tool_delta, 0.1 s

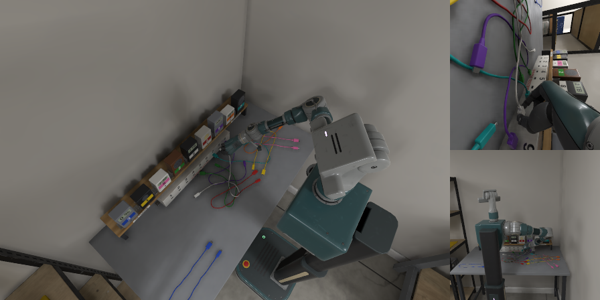R -8 1082 714, -58 72 38, -57 -1 -82, 5, tips 16 32 124, 16 59 126, 6 45 63, -10 43 56, -22 42 51. Base. Camera 1119, 0 83 55, 100 0 0

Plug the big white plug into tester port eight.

R496499502500500500495t502527489i506473486m500500500r500500500l501500501 B500500500
